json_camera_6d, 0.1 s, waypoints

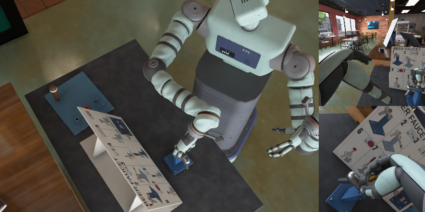R 91 175 1459, -2 46 89, -82 50 -28, 26, tips 13 19 104, 20 58 105, 5 58 105. L 374 116 1289, -78 18 59, 34 -68 65, 81, tips 13 10 103, 18 -89 104, 3 -89 105. Base. Camera 1522, 2 -46 -89
{"right": {"position": [0.091, 0.175, 1.459], "rotation": [0.571, 0.735, -0.365, -0.820, 0.498, -0.280], "gripper": 0.026, "thumb": [0.013, 0.019, 0.104], "index": [0.020, 0.058, 0.105], "middle": [0.005, 0.058, 0.105]}, "left": {"position": [0.374, 0.116, 1.289], "rotation": [-0.520, -0.714, -0.469, 0.340, -0.677, 0.653], "gripper": 0.081, "thumb": [0.013, 0.010, 0.103], "index": [0.018, -0.089, 0.104], "middle": [0.003, -0.089, 0.105]}, "base": [0.000, 0.000, 0.000]}

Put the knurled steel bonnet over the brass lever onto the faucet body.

{"right": {"position": [0.091, 0.175, 1.460], "rotation": [0.880, 0.429, -0.205, -0.475, 0.778, -0.411], "gripper": 0.035, "thumb": [0.013, 0.015, 0.104], "index": [0.020, 0.063, 0.105], "middle": [0.005, 0.062, 0.105]}, "left": {"position": [0.374, 0.115, 1.289], "rotation": [-0.521, -0.714, -0.468, 0.340, -0.676, 0.654], "gripper": 0.081, "thumb": [0.013, 0.010, 0.103], "index": [0.018, -0.089, 0.104], "middle": [0.003, -0.089, 0.105]}, "base": [-0.001, -0.001, 0.001]}
